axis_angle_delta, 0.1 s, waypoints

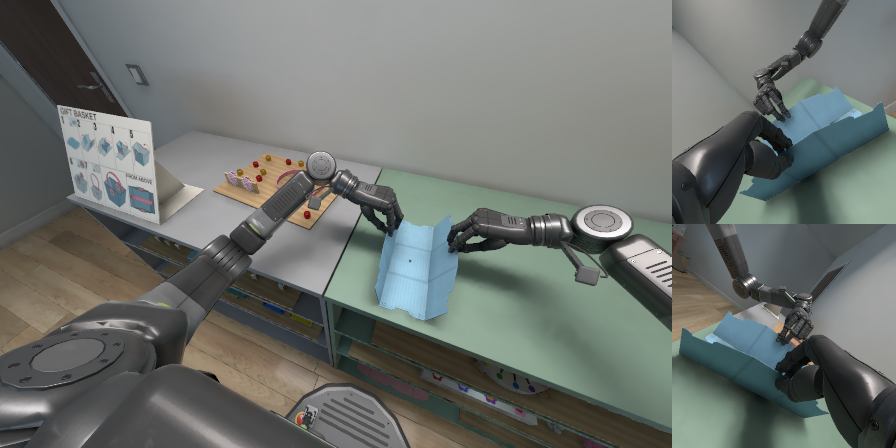R 488 -101 90, 0 50 -87, 1 87 50, 0, tips 15 40 124, 25 50 125, 4 51 125, -10 43 56, -22 41 51. L 488 53 91, 0 -47 -88, 0 88 -47, 0, tips 16 -39 124, 25 -50 125, 6 -51 124, -9 -40 64, -21 -39 57. Base. Head 22 44. Camera 95 30 509, 63 27 -73, 37 -93 -2

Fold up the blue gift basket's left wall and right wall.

right position: -0.1 0.1 0.0; rotation: -1.00 0.06 0.07 0.2; thumb: 0.2 2.7 -1.2; index: -0.5 -1.5 -0.7; middle: 0.1 -1.1 -0.6; ring: 0.0 -0.1 0.0; little: 0.0 0.0 0.0
left position: 0.1 0.2 0.0; rotation: -0.88 0.46 -0.15 0.3; gripper: 0.0; thumb: 0.3 -2.5 -1.2; index: -0.6 1.4 -0.6; middle: -0.1 1.1 -0.6; ring: 0.0 0.0 -0.4; little: 0.1 -0.1 -0.3
base: 0.0 0.0 0.0
head: -0.3 0.0
